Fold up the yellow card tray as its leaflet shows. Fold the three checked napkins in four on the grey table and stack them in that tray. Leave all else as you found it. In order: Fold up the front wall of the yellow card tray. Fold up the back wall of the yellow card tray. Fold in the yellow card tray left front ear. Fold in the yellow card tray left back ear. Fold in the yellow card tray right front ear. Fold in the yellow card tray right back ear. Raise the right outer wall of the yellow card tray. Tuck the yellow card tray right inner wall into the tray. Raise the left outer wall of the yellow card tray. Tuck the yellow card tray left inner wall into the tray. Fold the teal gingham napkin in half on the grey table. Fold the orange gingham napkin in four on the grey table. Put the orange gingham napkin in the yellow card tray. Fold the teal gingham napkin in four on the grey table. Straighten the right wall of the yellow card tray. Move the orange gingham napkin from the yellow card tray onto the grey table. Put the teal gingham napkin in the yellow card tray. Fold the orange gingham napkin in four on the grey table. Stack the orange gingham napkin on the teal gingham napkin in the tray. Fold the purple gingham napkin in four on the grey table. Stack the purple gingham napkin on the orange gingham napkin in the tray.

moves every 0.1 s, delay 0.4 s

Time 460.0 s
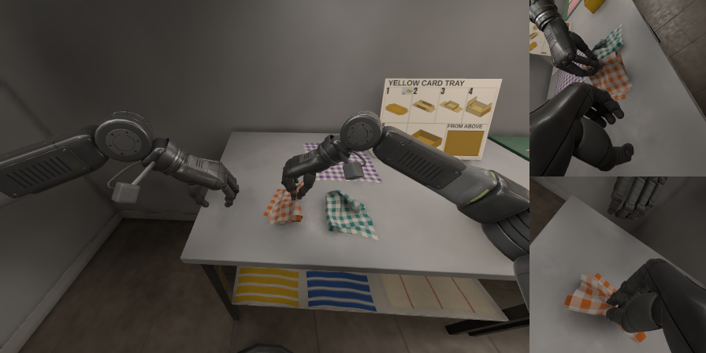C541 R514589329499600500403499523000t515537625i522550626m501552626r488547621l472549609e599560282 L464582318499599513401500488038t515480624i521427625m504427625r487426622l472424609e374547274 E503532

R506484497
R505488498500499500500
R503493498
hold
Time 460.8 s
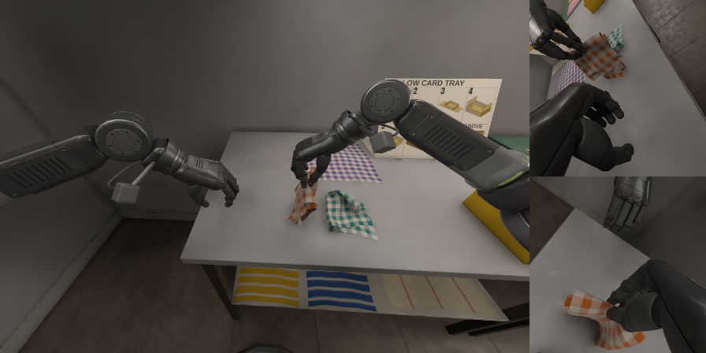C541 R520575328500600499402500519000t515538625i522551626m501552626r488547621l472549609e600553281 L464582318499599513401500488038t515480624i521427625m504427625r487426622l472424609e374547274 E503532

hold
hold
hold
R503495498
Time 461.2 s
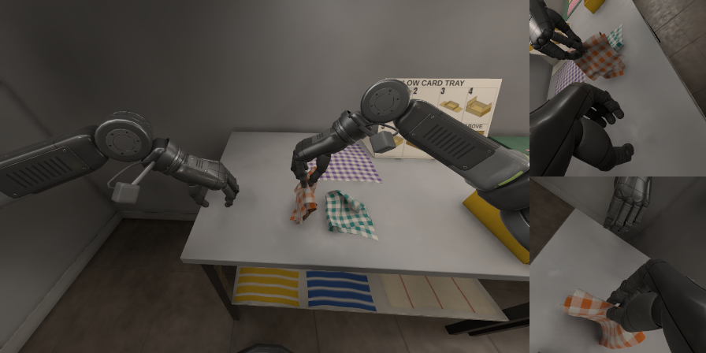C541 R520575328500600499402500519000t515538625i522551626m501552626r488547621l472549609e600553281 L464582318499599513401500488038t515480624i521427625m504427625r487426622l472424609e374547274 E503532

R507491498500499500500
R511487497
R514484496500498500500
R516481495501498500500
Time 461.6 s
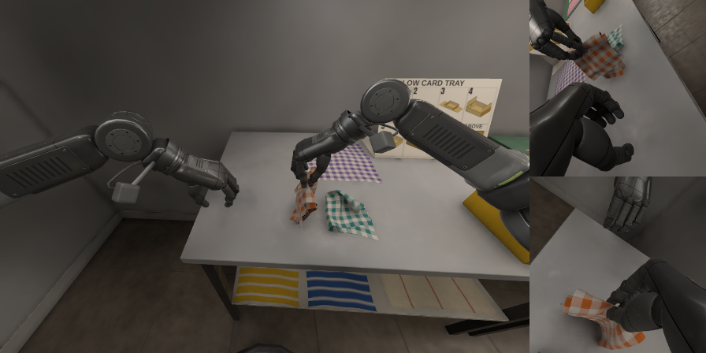C541 R520575328500600499402500519000t515538625i522551626m501552626r488547621l472549609e600553281 L464582318499599513401500488038t515480624i521427625m504427625r487426622l472424609e374547274 E503532

R517480495501498500500
R518480495500498500500
R518480495500497500500
R518479495500497500500
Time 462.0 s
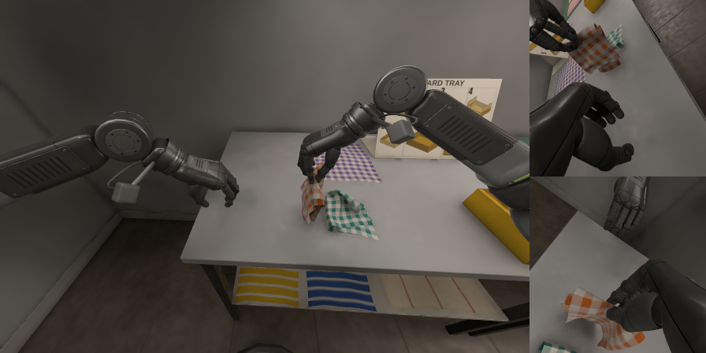C541 R524570327500600499401500517000t515538625i522551626m501552626r488547621l472549609e602552280 L464582318499599513401500488038t515480624i521427625m504427625r487426622l472424609e374547274 E503532

R517479495
R516480495500498500500
R515483495
R512485496500498500500e503492496
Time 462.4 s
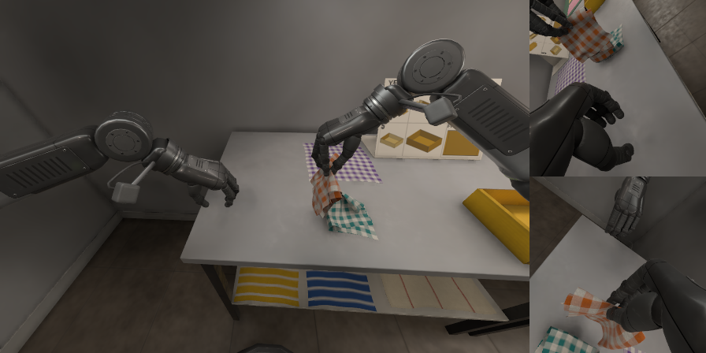C541 R531562325500600500401500514000t515538625i522551626m501552626r488547621l472549609e604549277 L464582318499599513401500488038t515480624i521427625m504427625r487426622l472424609e374547274 E503532

R509489497
R505494497
R502497498
hold
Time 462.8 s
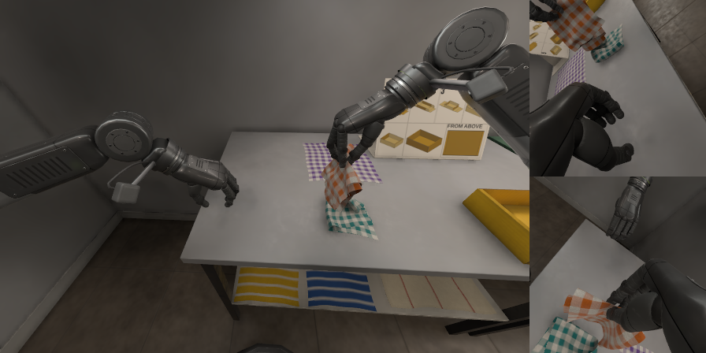C541 R537555324500600500401500511000t515538625i522551626m501552626r488547621l472549609e606547275 L464582318499599513401500488038t515480624i521427625m504427625r487426622l472424609e374547274 E503532

hold
hold
hold
B500499500
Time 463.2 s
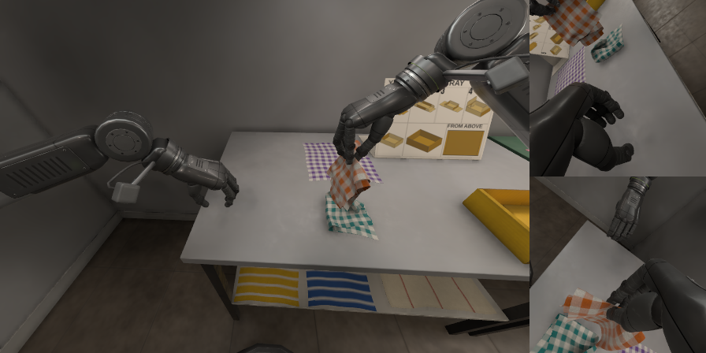C541 R539553323500600500401500511000t515538625i522551626m501552626r488547621l472549609e607545274 L464582318499599513401500488038t515480624i521427625m504427625r487426622l472424609e374547274 E503532

B500492500
B500481500
B500468501
B501456500
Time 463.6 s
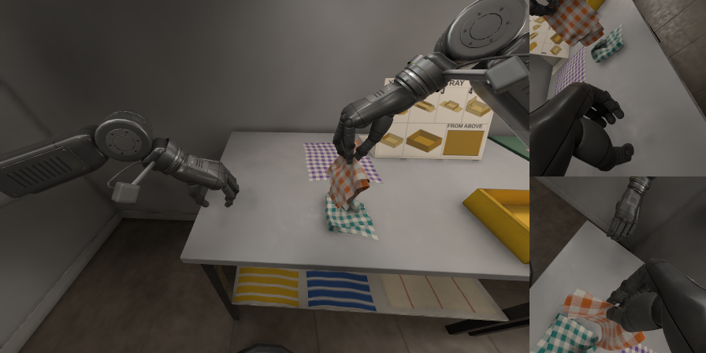C541 R539553323500600500401500511000t515538625i522551626m501552626r488547621l472549609e607545274 L464582318499599513401500488038t515480624i521427625m504427625r487426622l472424609e374547274 E503532

B501447500
B501440500
B500436501
B501434501
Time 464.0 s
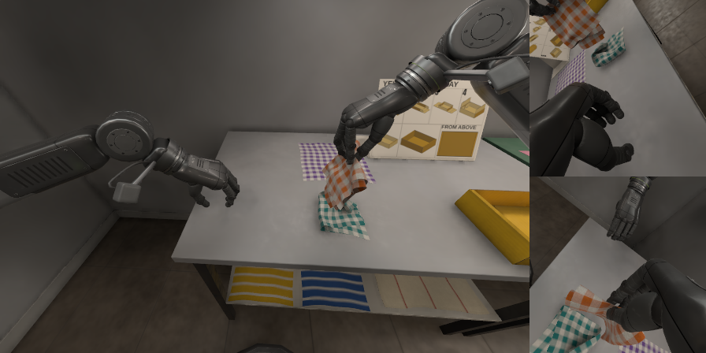C541 R540553323500600500401500511000t515538625i522551626m501552626r488547621l472549609e606545274 L465583318499599513401501488038t515480624i521427625m504427625r487426622l472424609e374547274 E503532

B501434500
B501437500
B500442500
B500449501
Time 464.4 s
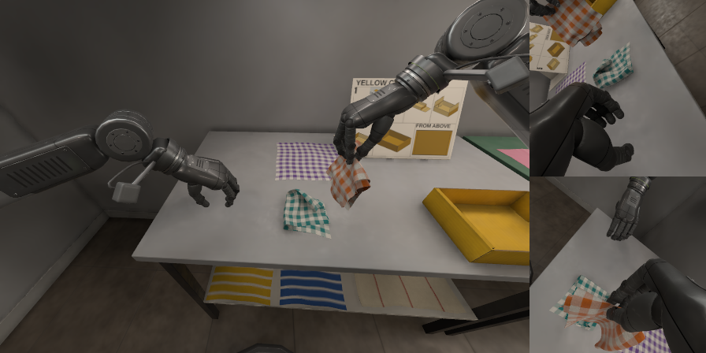C541 R539553323500600500401500511000t515538625i522551626m501552626r488547621l472549609e603545274 L464582318499599513401500488038t515480624i521427625m504427625r487426622l472424609e371547274 E503532

B500458500
B501469500
B501482500
hold
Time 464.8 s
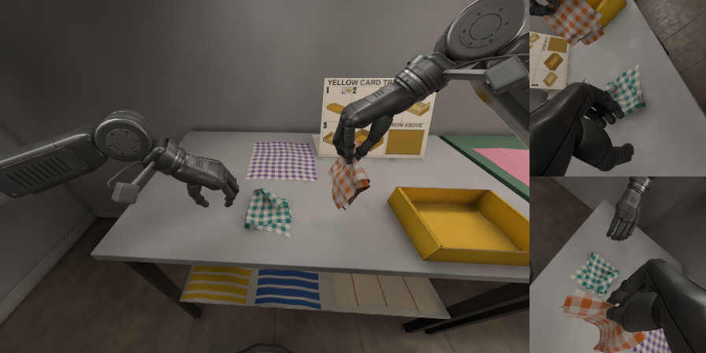C541 R539553323500600500401500511000t515538625i522551626m501552626r488547621l472549609e603545274 L464582318498599513401500488038t515480624i521427625m504427625r487426622l472424609e370547274 E503532

hold
hold
hold
hold
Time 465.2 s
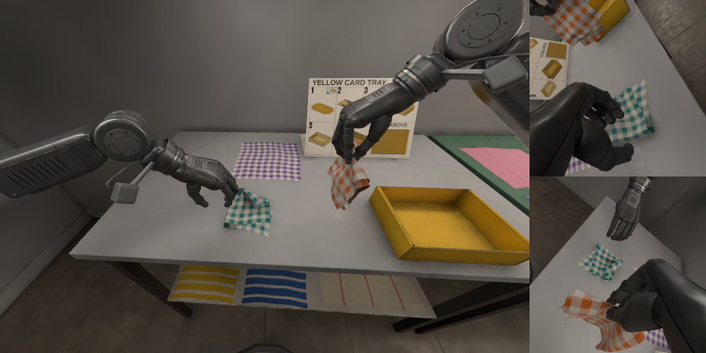C541 R538553323499600500401499511000t515538625i522551626m501552626r488547621l472549609e605544275 L463582318498599513401500488038t515480624i521427625m504427625r487426622l472424609e372547274 E503532

hold
hold
hold
hold
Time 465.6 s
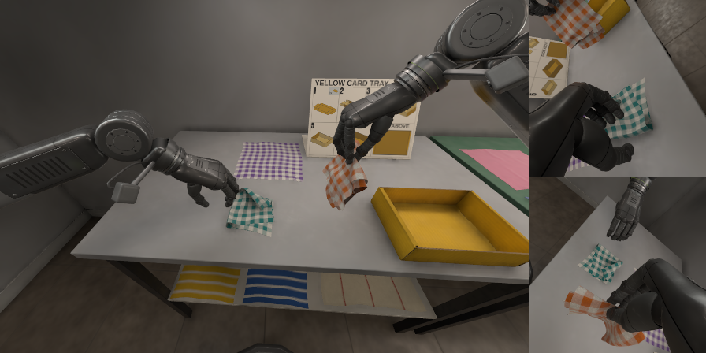C541 R539553323500600500401500511000t515538625i522551626m501552626r488547621l472549609e607545274 L464582318499599513401500488038t515480624i521427625m504427625r487426622l472424609e374547274 E503532

hold
hold
hold
hold
